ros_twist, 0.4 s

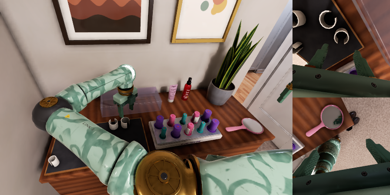R 495 -355 250, 0 0 -100, 0 -100 0, 110. L 438 393 122, -1 0 -100, 85 -52 -1, 59. Base. Camera -56 275 638, 77 4 -64, 10 -99 6

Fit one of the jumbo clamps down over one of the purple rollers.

right_twist: {linear: {x: 0.000, y: 0.000, z: 0.000}, angular: {x: 0.00, y: 0.00, z: 0.00}}
right_gripper: {position: 0.110}
left_twist: {linear: {x: 0.002, y: 0.019, z: -0.095}, angular: {x: -0.01, y: -0.02, z: 0.05}}
left_gripper: {position: 0.059}
cmd_vel: {linear: {x: 0.000, y: 0.000}, angular: {z: 0.000}}
